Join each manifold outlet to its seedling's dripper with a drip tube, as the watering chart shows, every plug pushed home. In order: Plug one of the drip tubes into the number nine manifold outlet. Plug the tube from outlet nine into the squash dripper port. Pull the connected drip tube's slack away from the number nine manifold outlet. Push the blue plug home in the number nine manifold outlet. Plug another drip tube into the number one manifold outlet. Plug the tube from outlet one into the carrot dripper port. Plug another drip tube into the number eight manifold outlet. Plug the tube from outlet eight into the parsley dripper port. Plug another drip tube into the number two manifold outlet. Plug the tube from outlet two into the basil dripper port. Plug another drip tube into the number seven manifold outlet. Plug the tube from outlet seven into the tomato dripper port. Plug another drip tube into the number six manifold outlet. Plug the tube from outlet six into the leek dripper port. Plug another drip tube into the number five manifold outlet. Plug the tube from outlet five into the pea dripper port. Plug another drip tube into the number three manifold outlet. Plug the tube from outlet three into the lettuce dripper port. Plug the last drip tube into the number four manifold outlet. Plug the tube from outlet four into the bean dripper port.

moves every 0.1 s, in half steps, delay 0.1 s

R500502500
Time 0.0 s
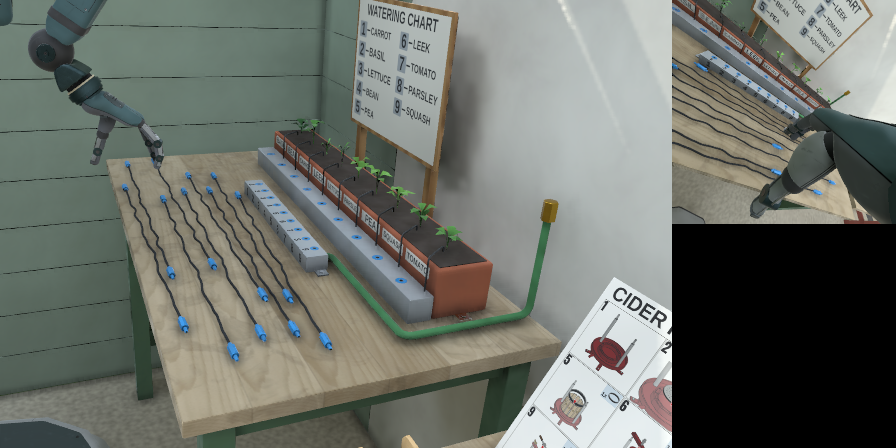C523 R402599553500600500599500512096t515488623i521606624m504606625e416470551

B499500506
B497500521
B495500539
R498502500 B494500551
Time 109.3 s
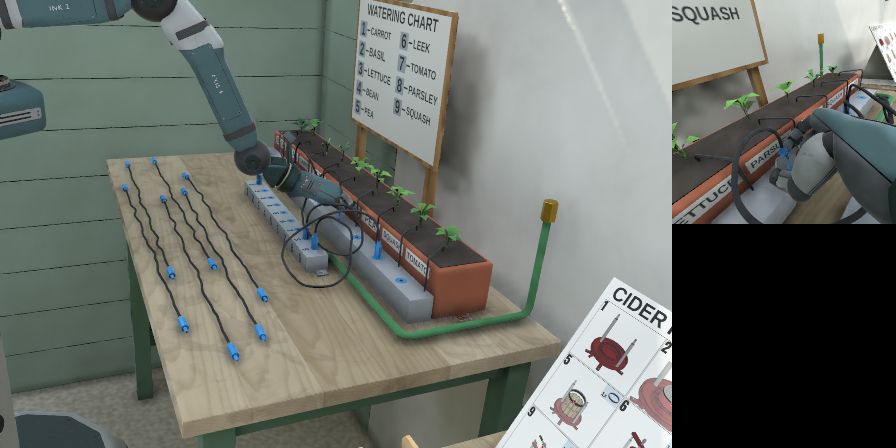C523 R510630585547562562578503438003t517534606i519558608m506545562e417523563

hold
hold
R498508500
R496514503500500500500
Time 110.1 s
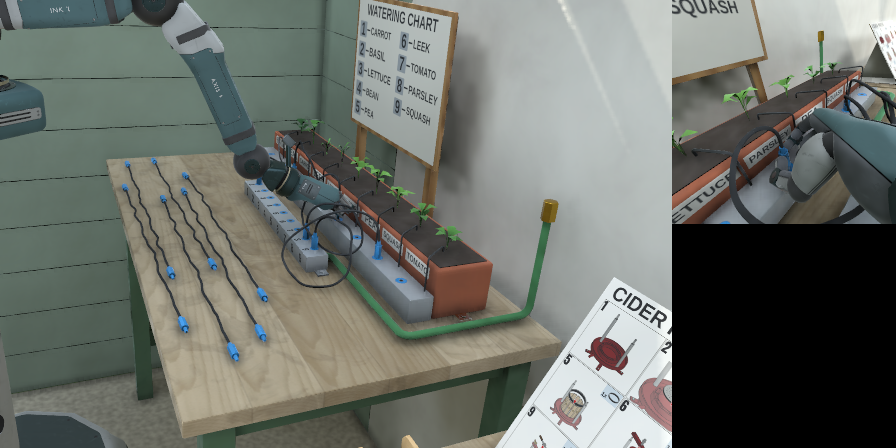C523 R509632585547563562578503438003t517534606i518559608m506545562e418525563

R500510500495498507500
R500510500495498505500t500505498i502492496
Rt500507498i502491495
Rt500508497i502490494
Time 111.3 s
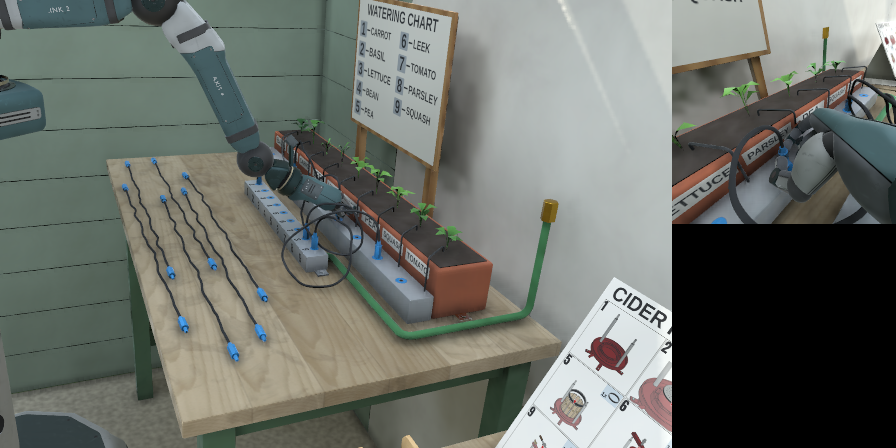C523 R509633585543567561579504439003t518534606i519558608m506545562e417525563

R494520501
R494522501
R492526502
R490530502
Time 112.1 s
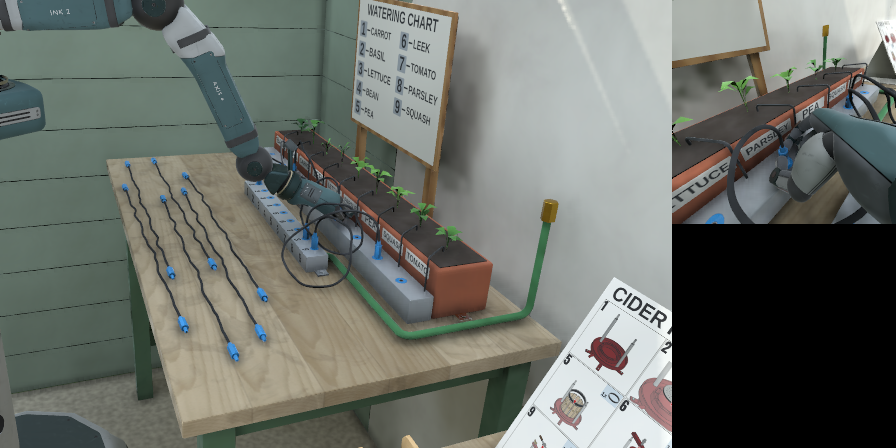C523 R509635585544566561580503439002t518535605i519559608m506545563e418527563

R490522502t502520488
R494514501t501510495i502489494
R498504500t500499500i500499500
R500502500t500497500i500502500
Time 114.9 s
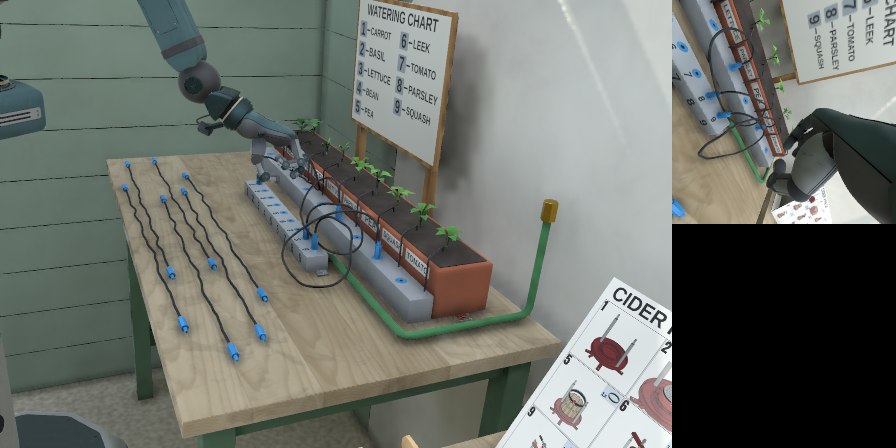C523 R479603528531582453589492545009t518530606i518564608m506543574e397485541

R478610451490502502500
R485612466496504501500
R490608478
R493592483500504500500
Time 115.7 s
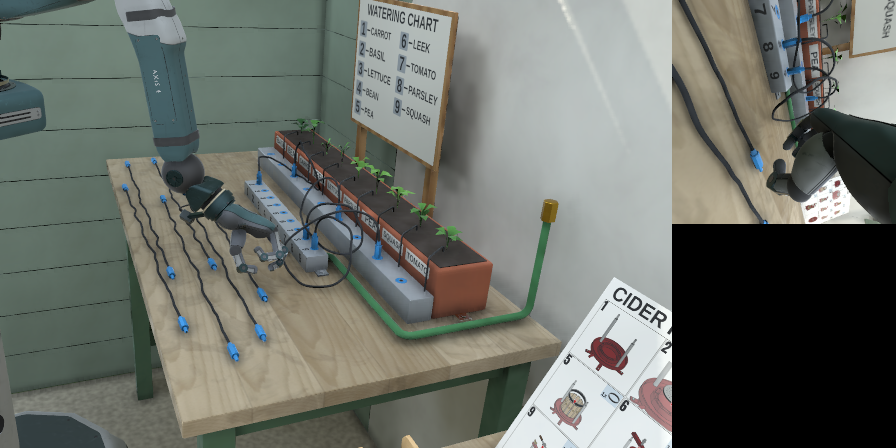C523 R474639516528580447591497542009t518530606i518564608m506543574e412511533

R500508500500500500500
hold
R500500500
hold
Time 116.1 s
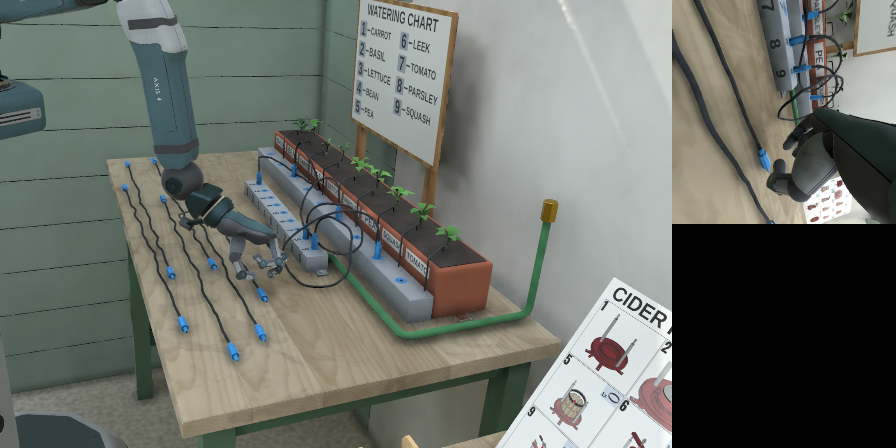C523 R473642515528580446591497542009t518530606i518564608m506543574e413513533

hold
R499518496500502500500
R500532492
R502538491
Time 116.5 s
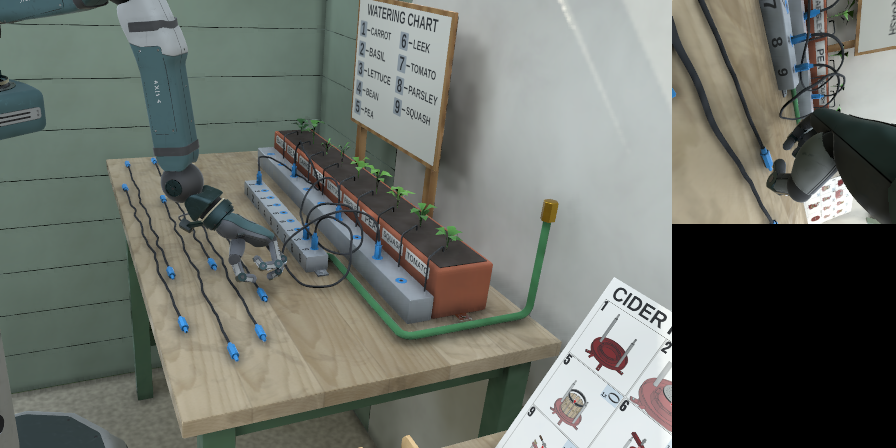C523 R473644514527580446591497542009t518530606i518564608m506543574e413514533

R501538494
R500530498
R502518500
hold
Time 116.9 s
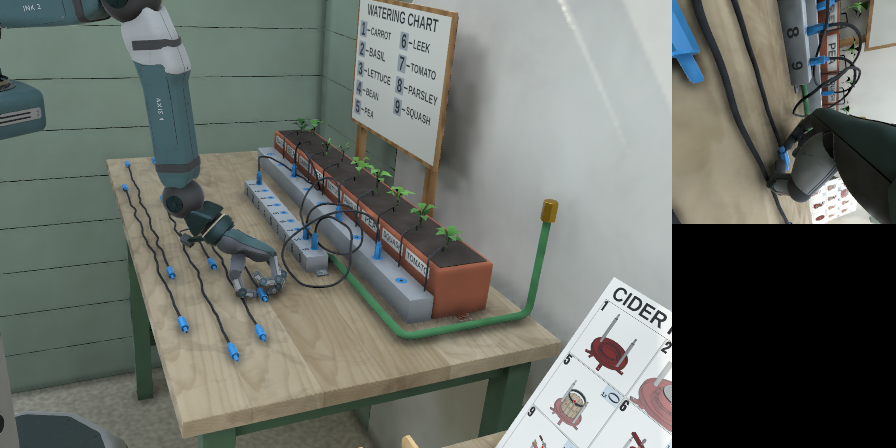C523 R474650513527580446591497541009t517530606i518564608m506543574e415521531

R500508500502502500500
Rt501499501
R500508500500500500500
Rt501504501i501495500
hold
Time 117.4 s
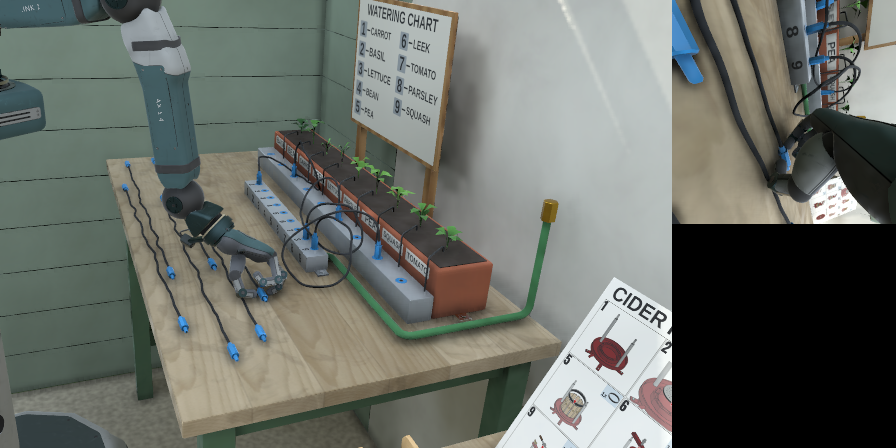C523 R474650513527580446591496541008t517530606i518564608m506543574e415522531

hold
Rt501503500i500495500
hold
Rt501500500i500500501
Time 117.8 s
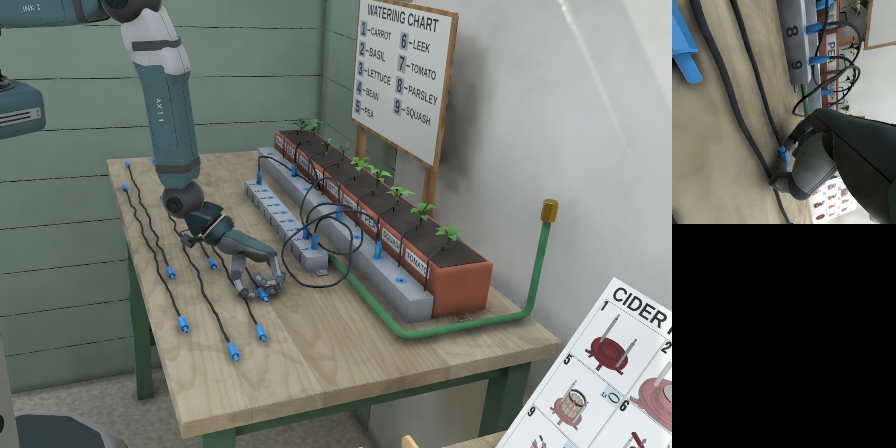C523 R474650513527580446591496541003t517533606i518560608m506543574e415522531

Rt501501499i500497499m500500499
Rt501505497i501494497m500500497
Rt502508496i502491496
Rm500500497
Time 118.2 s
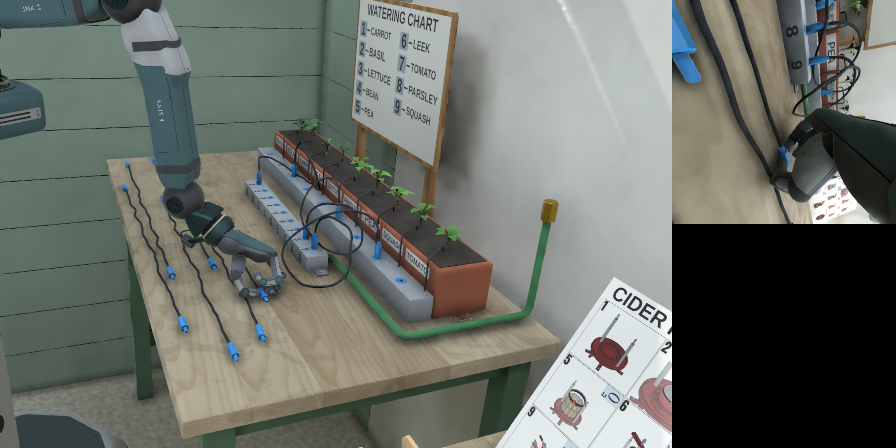C523 R474650513527580446591496541002t517534605i519559607m507543571e415522531

Rm500500497
Rm500500497
Rm500500497
R496506501t501509496i501490496m500500497
R496496503t502511495i502489495m500500497
R495480505i502488494m500500497
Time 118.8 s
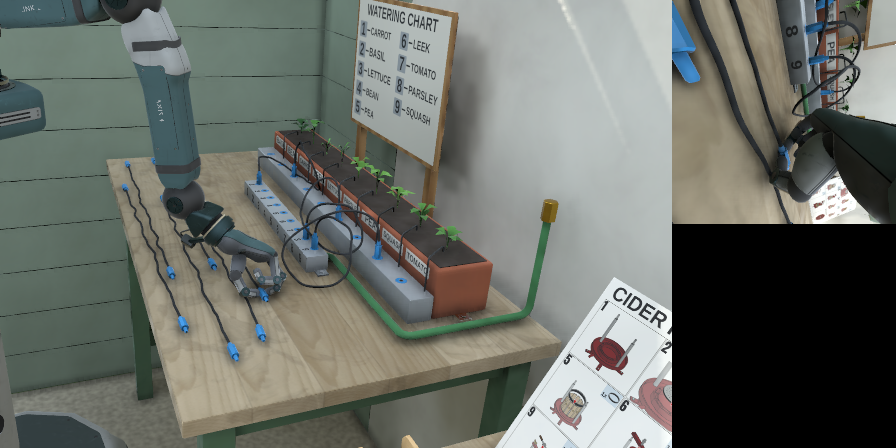C523 R474650513527580446591496541002t517534606i519559607m507543567e415522531

R496458509502500500500t502510495i502490494m500500497
R497440515506504497500t501506497i500493496m500501498
R497420527517510493500t501505498i500494497m500501498
R495406540531518490500
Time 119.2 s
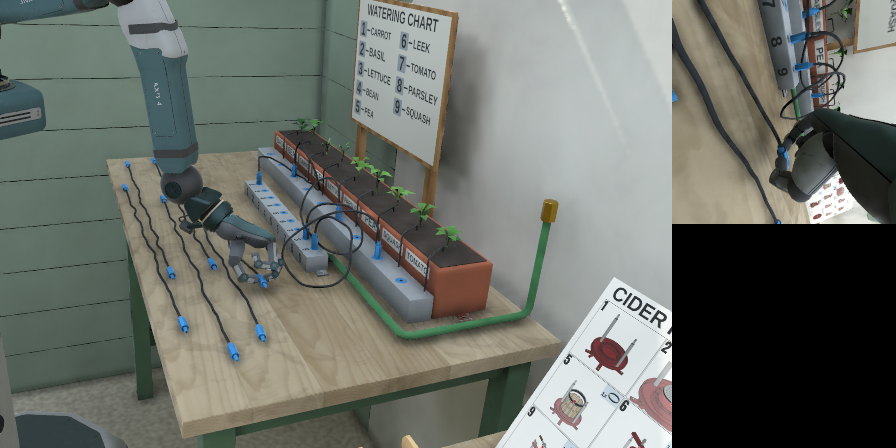C523 R473642515528581448592495540002t517534606i520558608m507543564e413513533

R495398550542526488500t501507497i500493496m500501499
R494396556548530487500t501508496i501492496
R492402567552530486500t501510495i501490495
R493410579554526486500t501511494i502489494
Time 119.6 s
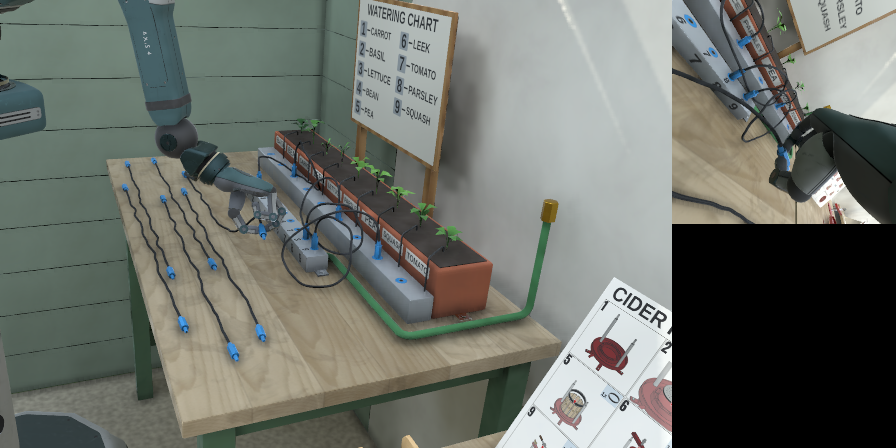C523 R472620526528591468595477519003t518534606i518558608m507545562e404494539

R491428593555522487500t501512493i502488493
R490444606555518491500t501512494
R489460614552512494500
R488472620550508495500
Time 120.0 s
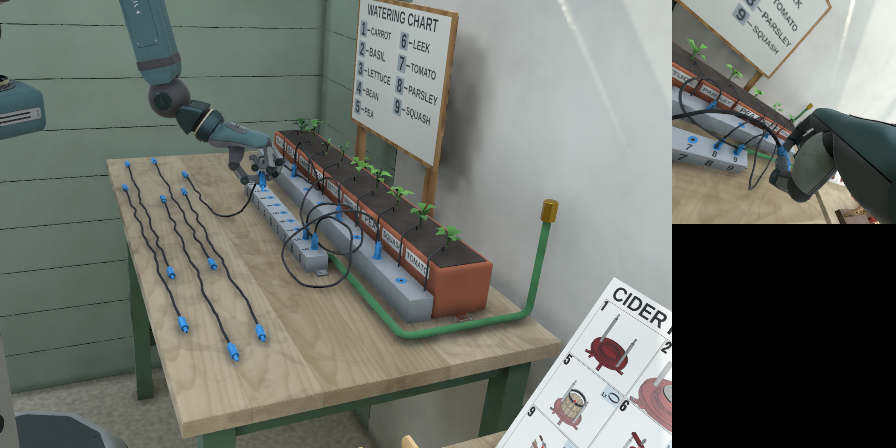C523 R470603547534594501594466490003t517534606i518558608m507545562e395481547

R489482624548506497500
R490492628547502499500
R488500629543500500500
R488506629541498502500
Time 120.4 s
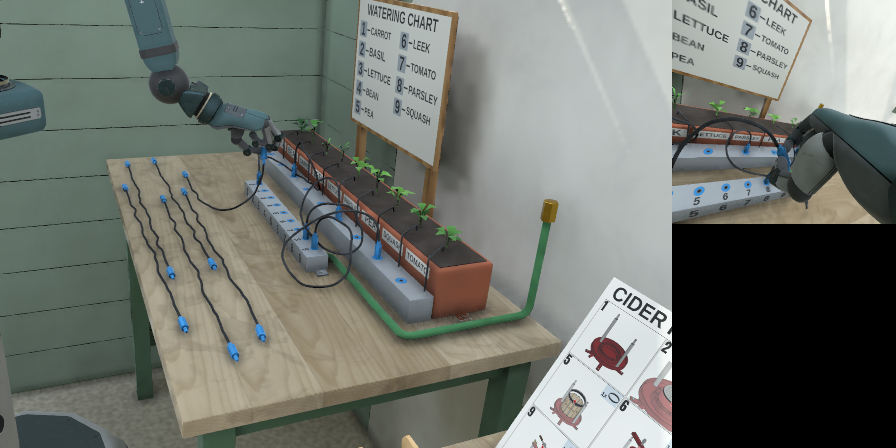C523 R468598574537587532592470474003t517534606i518558608m507545562e393479558

R488510629542498504500
R488516631542498506500
R488524627540498509500
R487534625539496511500
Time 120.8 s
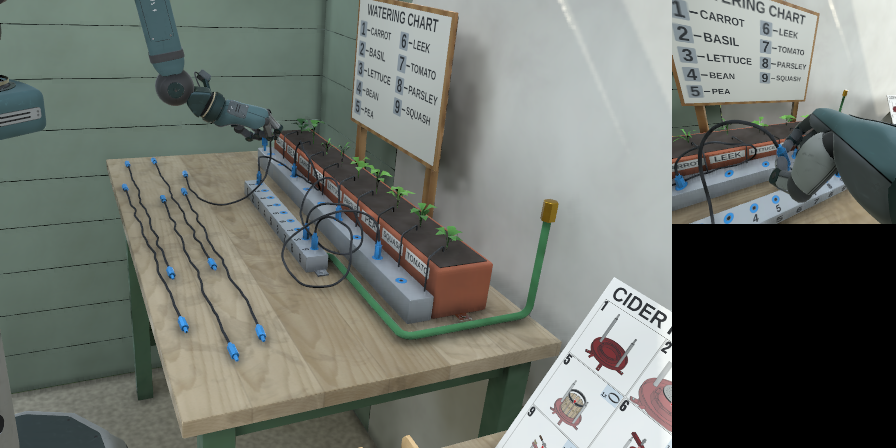C523 R466599602534574557593482468003t517534606i518558608m507545562e395484570

R488552616534496510500
R489572604528496509500
R494592573518498507500
R495602540509498504500
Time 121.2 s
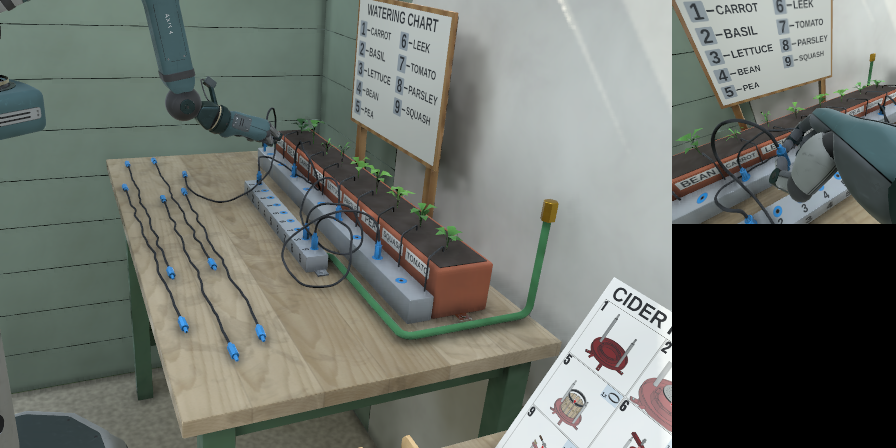C523 R464609627528560575594498467003t517534606i518558608m507545562e399497584

R497596519504498501500
R500580508
R499558504
R498538502t500510494i502490494
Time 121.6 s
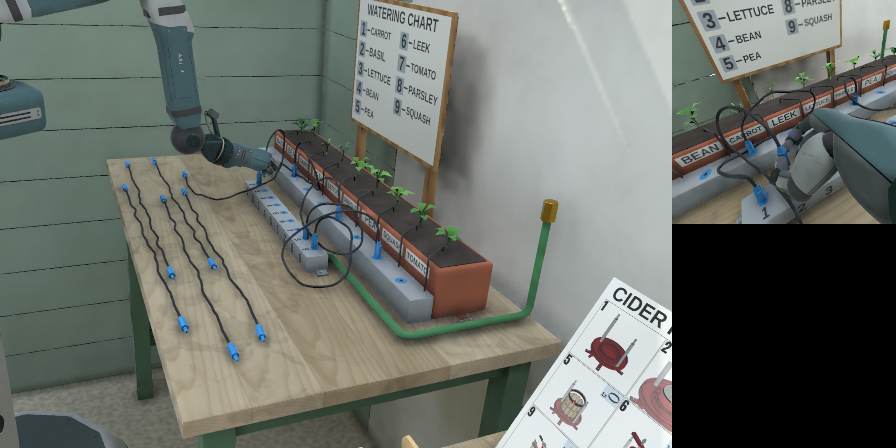C523 R463628634526557578595501468003t517534606i518558608m507545562e405515591

R500520500t500507496i502493496
Rt499505497i501494497
hold
Rt500505498
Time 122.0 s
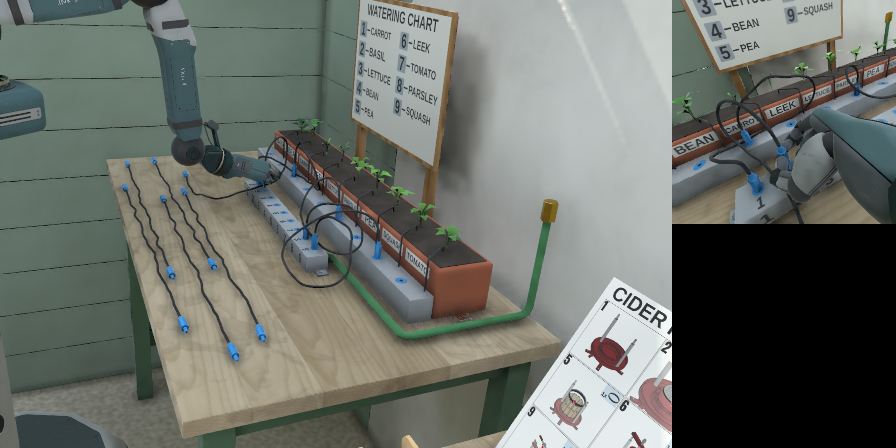C523 R463633634525557578595501469002t517534606i519558608m507545562e407520591

hold
hold
hold
hold
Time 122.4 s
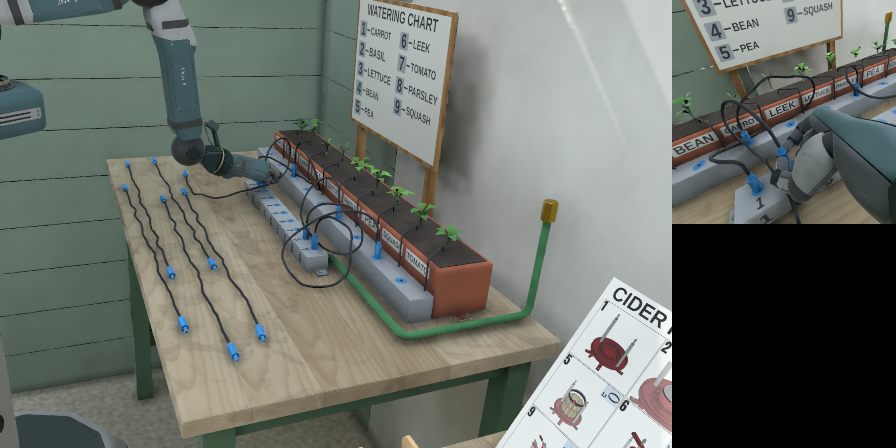C523 R463633634525557578595501469003t516534606i518558608m507545562e407520591

hold
hold
hold
hold
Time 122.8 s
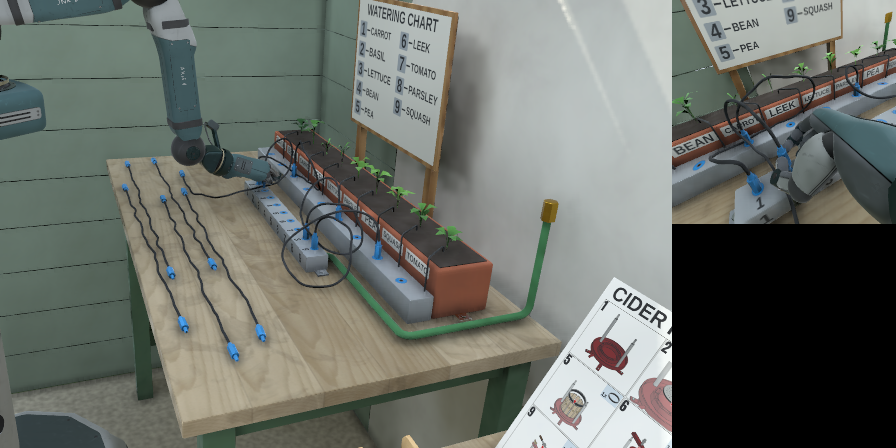C523 R463633634525557578595501469003t516534606i518558608m507545562e407520591

hold
hold
hold
hold
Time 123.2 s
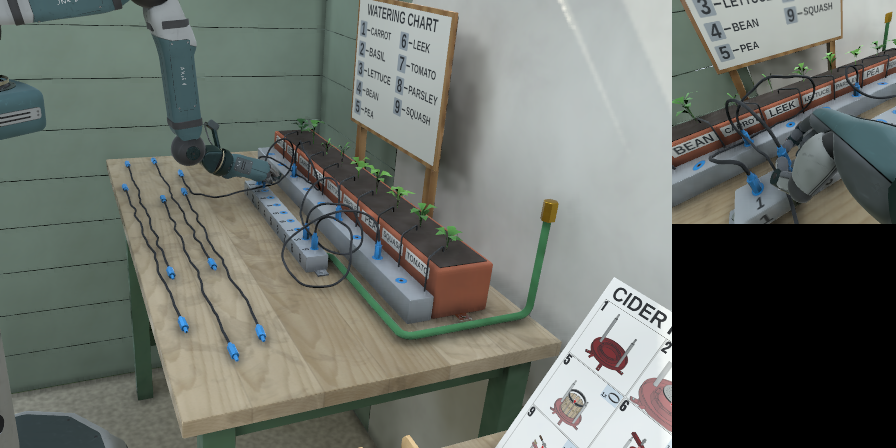C523 R463633634525557578595501469003t516534606i518558608m507545562e407520591

hold
hold
hold
hold
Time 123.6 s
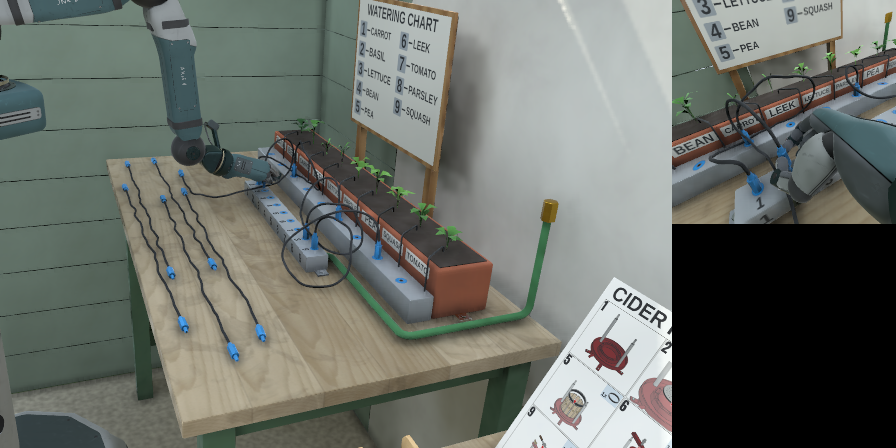C523 R463633634525557578595501469003t516534606i518558608m507545562e407520591

hold
hold
hold
hold
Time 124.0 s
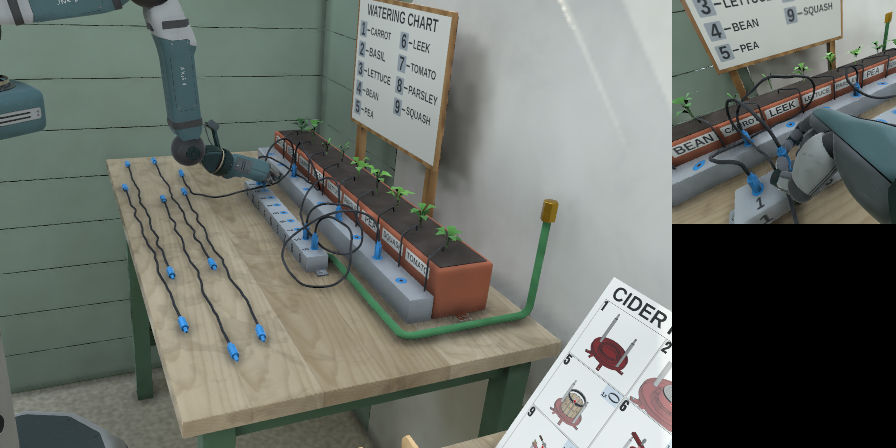C523 R463633634525557578595501469003t516534606i518558608m507545562e407520591

hold
hold
hold
hold
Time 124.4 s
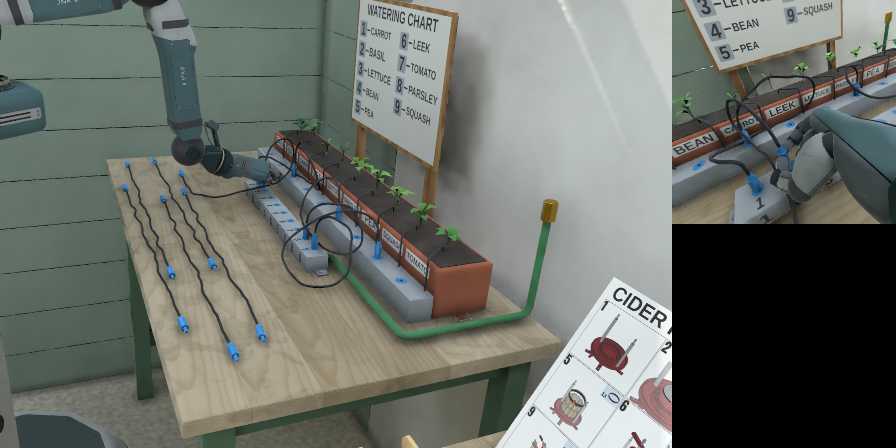C523 R463633634525557578595501469003t516534606i518558608m507545562e407520591

hold
hold
hold
hold
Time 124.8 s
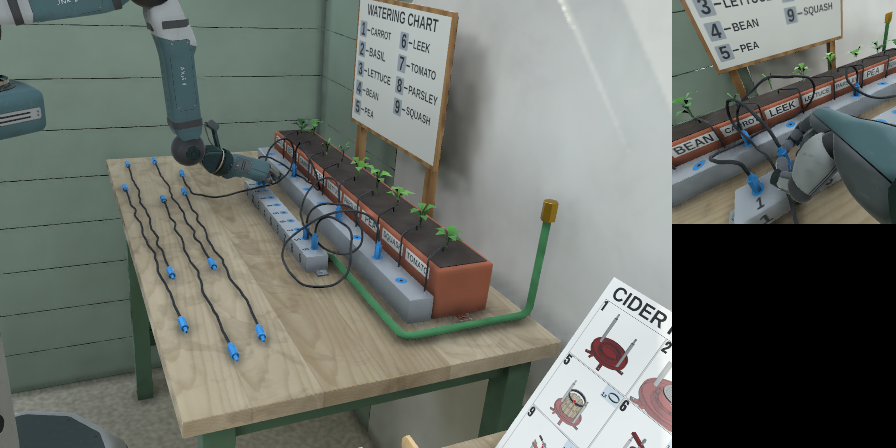C523 R463633634525557578595501469003t516534606i518558608m507545562e407520591

hold
hold
R501508504
R501512506500498500500
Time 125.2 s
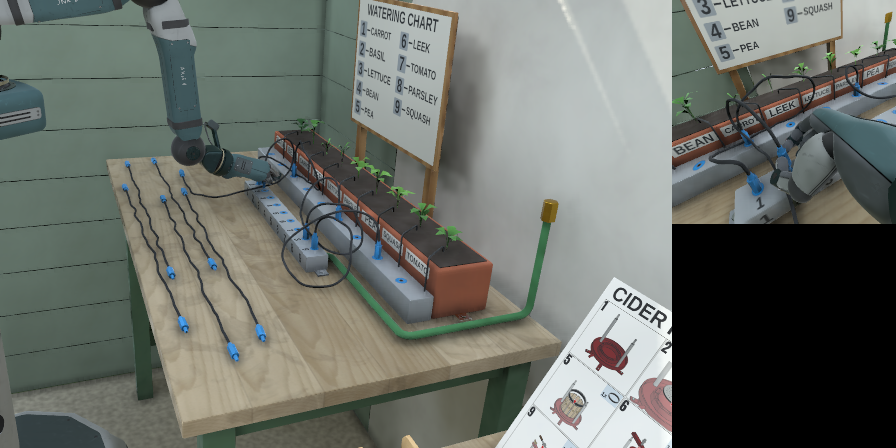C523 R463633634525557578595501469003t516534606i518558608m507545562e407520591

R501514504
R500514502
R500510500500500502500
R500508498501502504500
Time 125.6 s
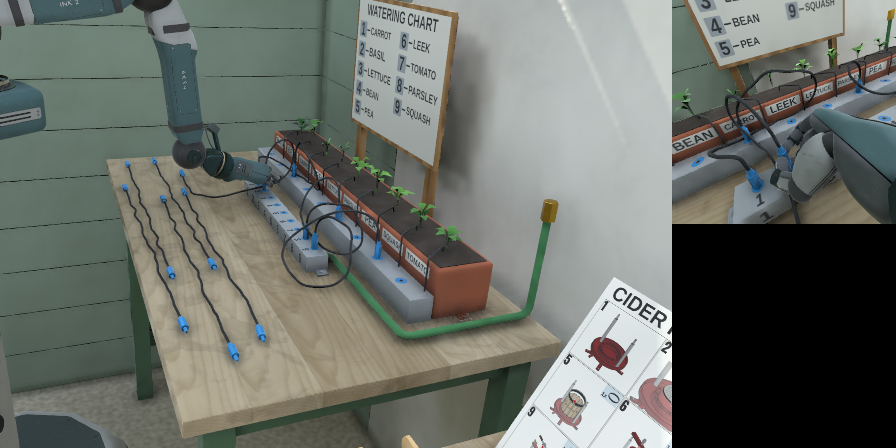C523 R463635635525557578595501469003t516534606i518558608m507545562e407522592

R499510496
R499510496500502502500t501506497i502492495
Rt501507497i502491495
Rt500509496i502490494
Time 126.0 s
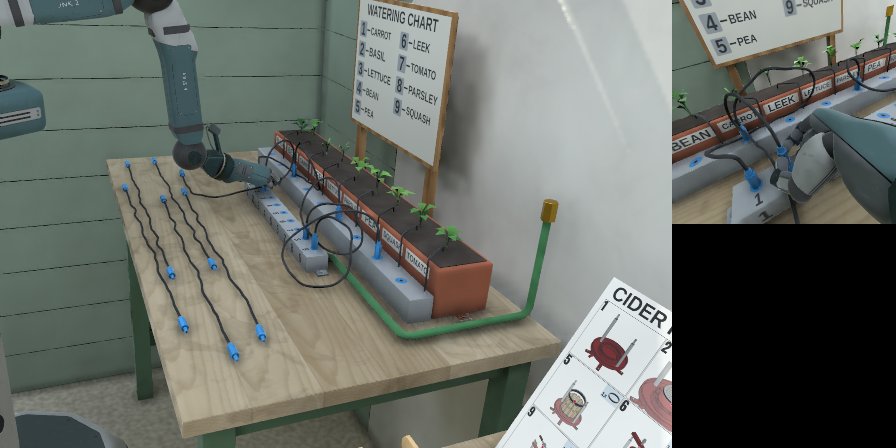C523 R463636634525557579595503468003t517534606i518558608m507545562e407523592

Rt500510495
Rt500511494i502488493
hold
R500506500t501514493i502485491
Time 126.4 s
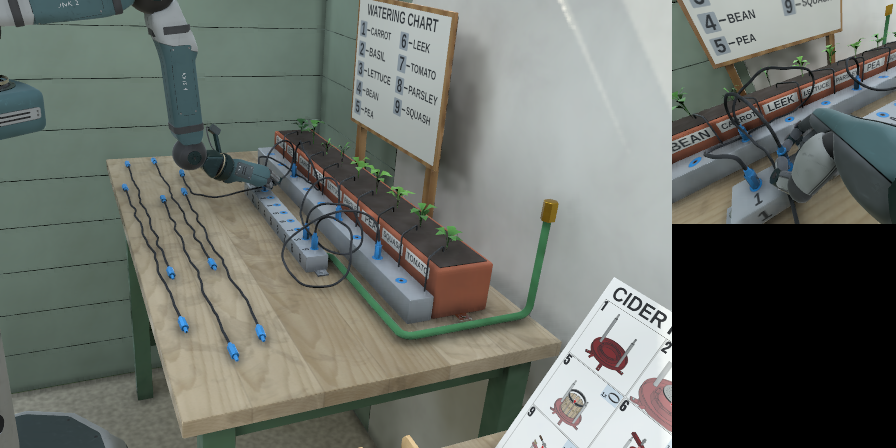C523 R463636634525557579595503468002t517534606i520558608m507545562e407523592

R500506500498500502500t502520488i501482487m500500501
R500508500499500504500t502521487i501481486
R498514498t504522486i504479484
R496518499
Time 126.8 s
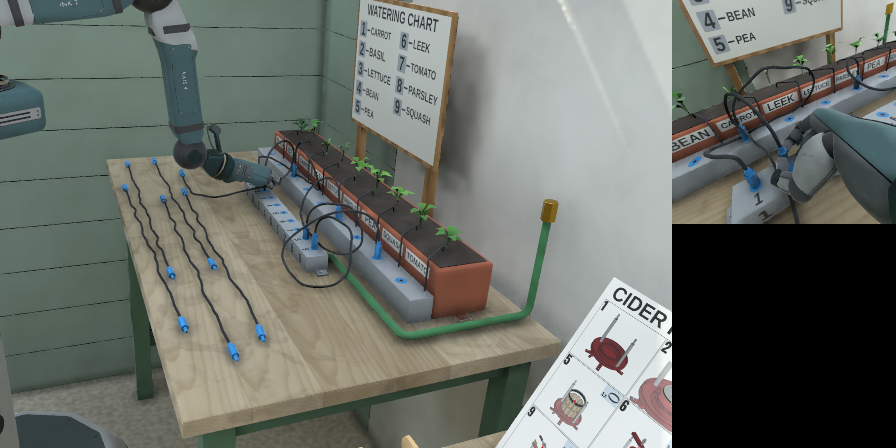C523 R463637634524557578595504468002t515534606i519558608m507545563e407522592

R493522497m500500499
R493526497
R491530498
R492530500
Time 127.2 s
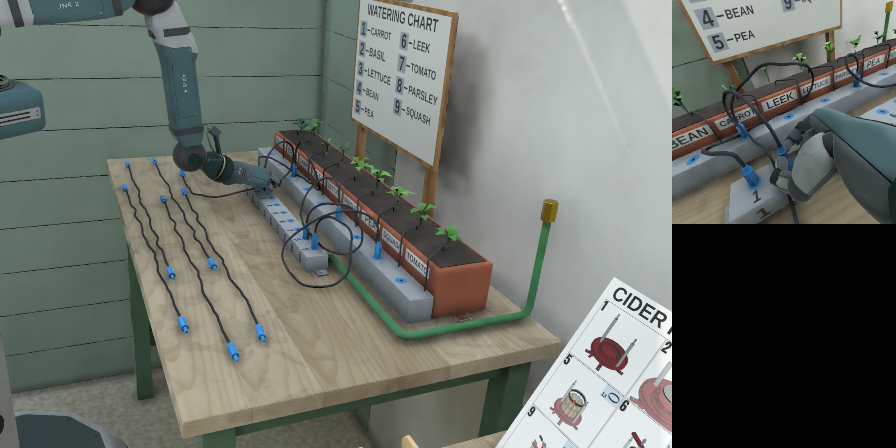C523 R463638634524557578595504468002t517534606i519558608m507545563e407524592

hold
R491524498
hold
hold
R496512499t502516492i503484490
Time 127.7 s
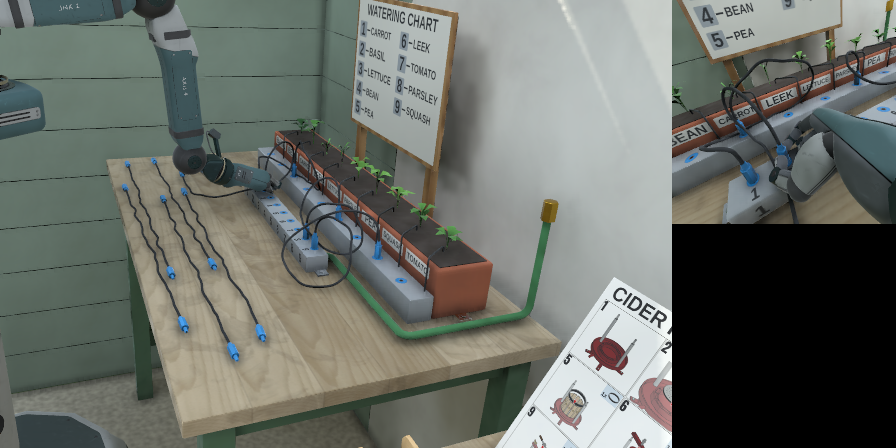C523 R463639634524557579595503468002t518535605i519559609m507545562e408525592

R498504500t500505498i500495498
R500504500t500499500i500501500
R498502498t501496500i501503500
R496488491500502500500t500494501i500507500m500500501
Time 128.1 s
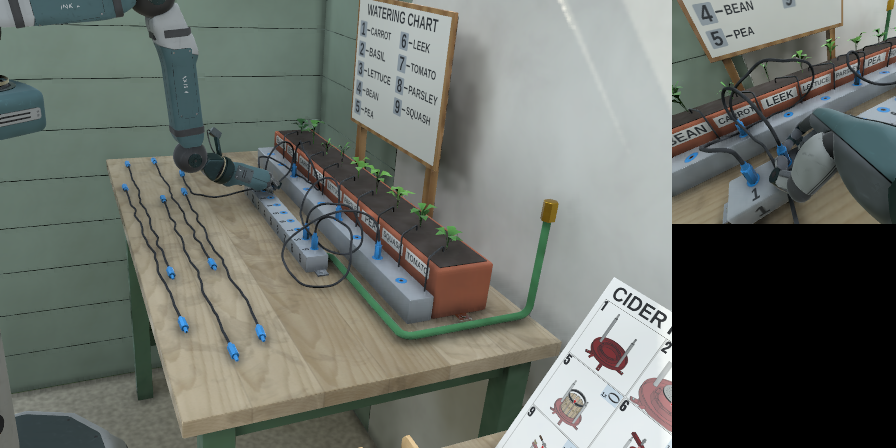C523 R463639634524558578595504468003t518534605i518559609m507545562e407524592

R495472483t500494501i500506499m500499505
R492450477500504500500t500498501i499504499m500498507
R491432475i499500499m500498508
R492412479500504500500m500500506
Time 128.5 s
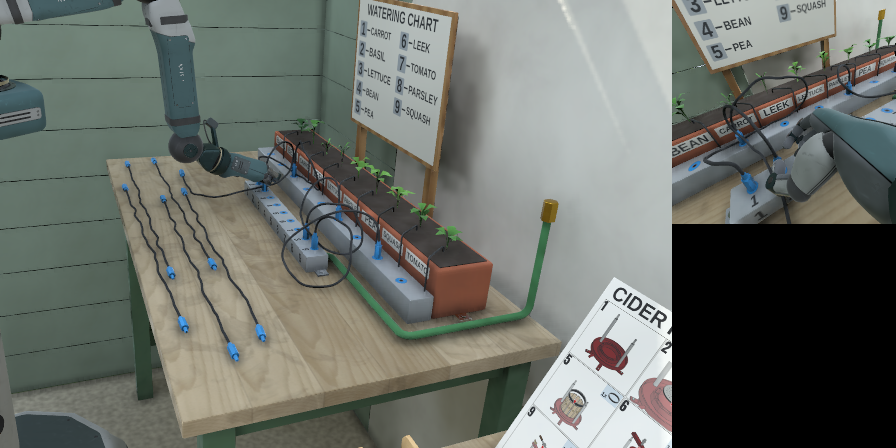C523 R461630630525558578594504466011t518529606i518566608m507543568e406518590

R493394485m500501505
R489384496498498500500t499500500
R480388510496494501500
R454416535488484502500
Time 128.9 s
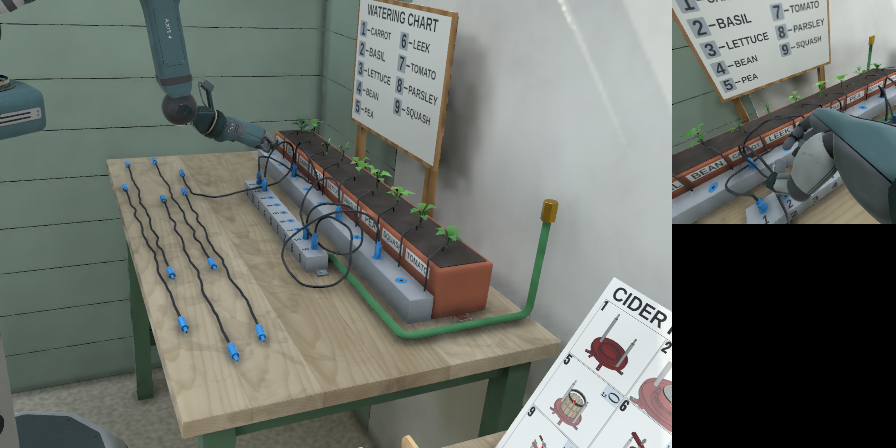C523 R459607627526558577594504466010t518529607i518565608m507544573e399497585

R427452557480474502500
R412492570474466503500
R406520575472462503500
R406538575472460501500
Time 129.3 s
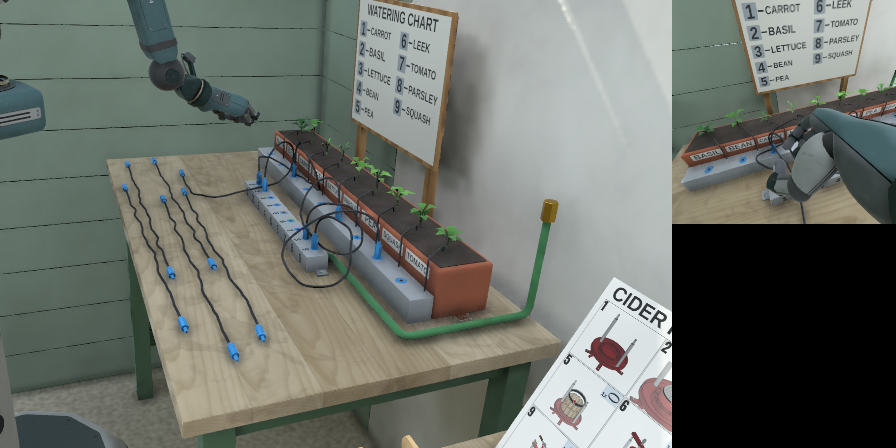C523 R443599639509570570599502485010t517529607i518565608m507544574e386483585

R408546575472458501500
R412558572474460501500
R415568567478462500500
R426584559482468499500
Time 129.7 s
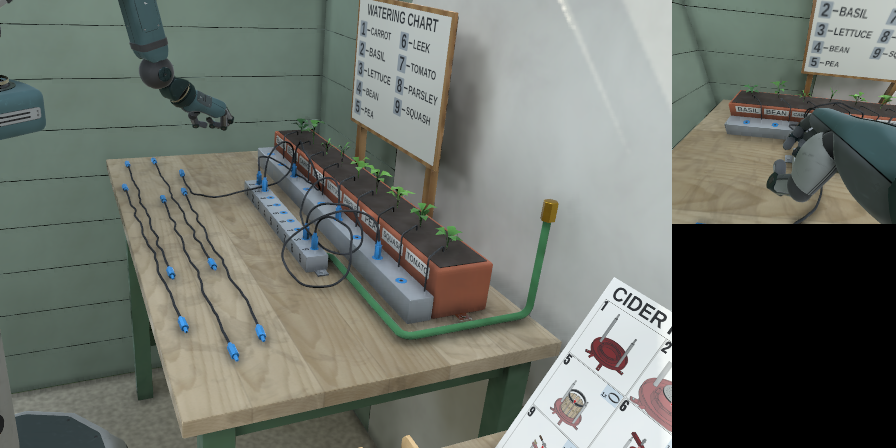C523 R424610653491583555599502514010t517529607i518565608m507544574e380485595

R438596551487474498500
R452602538494482499500
R466602527498490500500
R477590517500494500500
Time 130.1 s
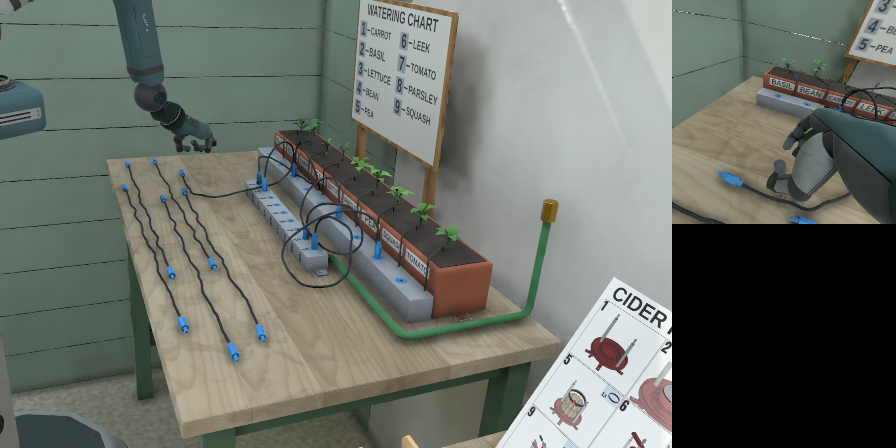C523 R412630662482587545595503530010t517529607i518565608m507544574e381498608

R484572511500496500500
R489552508
R493536505500498500500
R496520501
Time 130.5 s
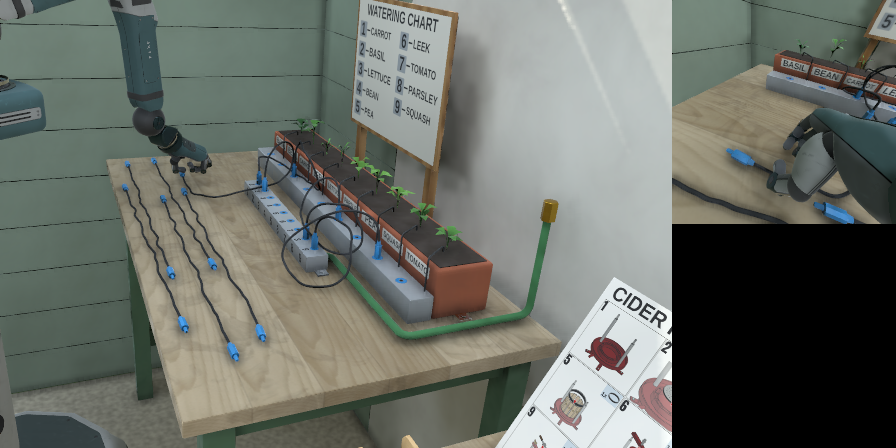C523 R409644664481588544594504533010t517529607i518565608m507544574e383512615

hold
hold
hold
R492502514500498500500
R481504528500494500500
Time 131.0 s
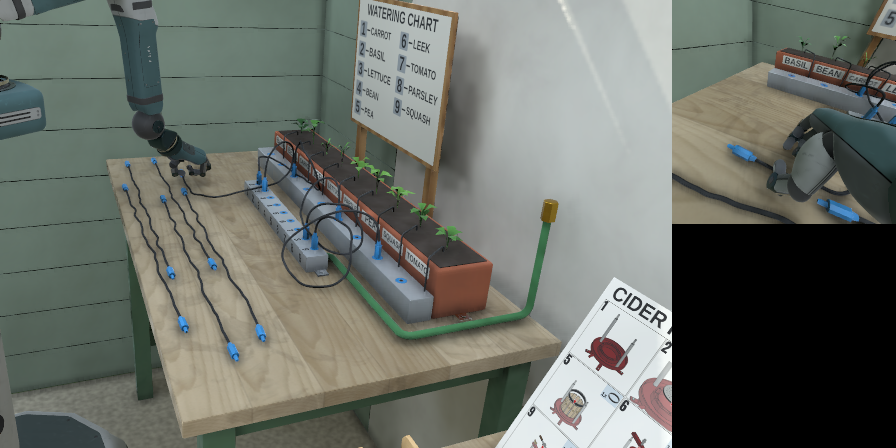C523 R408646664481588544594504534010t517529607i518565608m507544574e383514616

R473508540500490500500
R468512545500490500500
R474520535500492500500
R484526523502494500500
